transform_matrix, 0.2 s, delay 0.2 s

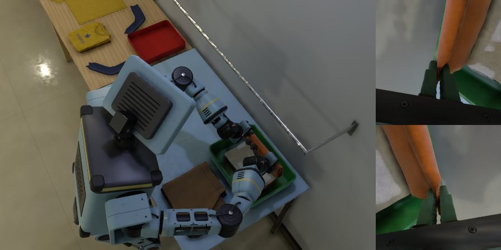R 705 -60 177, 69 19 -70, 67 19 72, 7. L 652 130 174, 69 18 -70, -68 -17 -72, 7. Base. Camera 112 -726 1730, 14 53 -84, 96 -26 -1
right matrix: -0.267 0.671 0.692 0.705 0.964 0.188 0.189 -0.060 -0.003 0.717 -0.697 0.177; gripper: 0.007
left matrix: 0.247 -0.678 0.692 0.652 -0.969 -0.169 0.181 0.130 -0.006 -0.715 -0.699 0.174; gripper: 0.007
base: 0.000 0.000 0.000

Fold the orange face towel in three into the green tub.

right matrix: -0.267 0.733 0.625 0.671 0.964 0.203 0.174 -0.069 0.000 0.649 -0.761 0.158; gripper: 0.005
left matrix: 0.255 -0.738 0.625 0.618 -0.967 -0.191 0.169 0.121 -0.006 -0.647 -0.762 0.154; gripper: 0.005
